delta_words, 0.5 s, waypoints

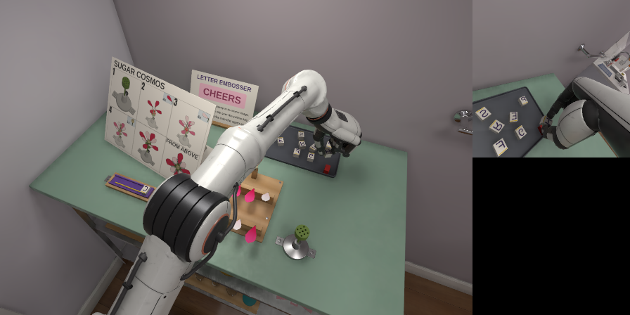R 291 662 560, 1 100 0, 99 -1 11, 5, tips 22 48 176, 22 85 178, 10 63 92, -15 60 82, -31 58 74. Base. Camera 1634, 0 78 62, 100 0 0

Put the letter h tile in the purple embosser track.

R left 130 up 50 near 79 ccw 33 tipleft 1 close 5t500505499i501495499m500500500r500500500l501500500 B500500500
